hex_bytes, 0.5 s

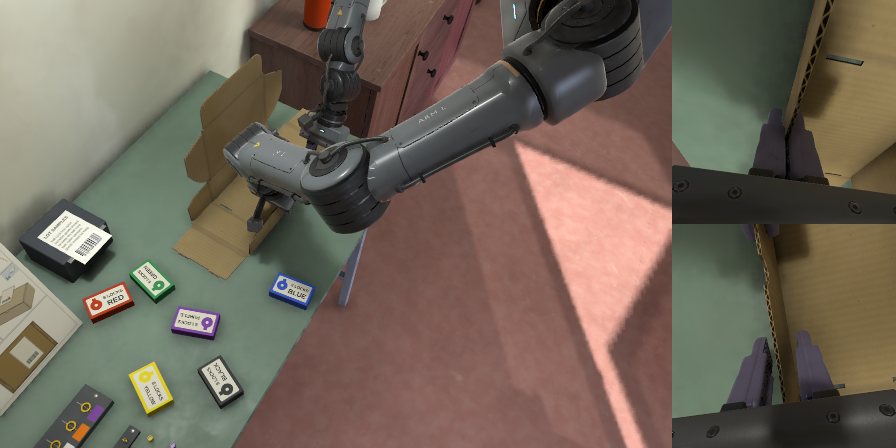R 55 1008 845, -21 88 -42, -86 4 51, 26. L -6 1005 739, 20 93 31, -86 2 51, 7. Base. Camera 1830, 9 82 57, 99 -11 0

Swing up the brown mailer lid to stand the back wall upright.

8037F781A7F98017F0FFF800800800800800800FF2800800800
